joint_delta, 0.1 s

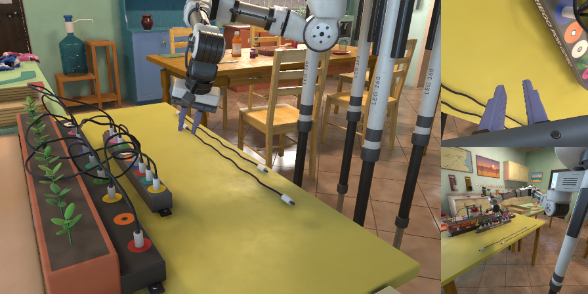R joints 38 104 -100 110 88 -94 9, 711 46 120, 9 -36 -93, 87 -42 25, 24. Torso joints 671. Base. Camera 1079 862 434, -46 -80 -38, -87 49 1

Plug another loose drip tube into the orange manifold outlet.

R522526449538499464425500
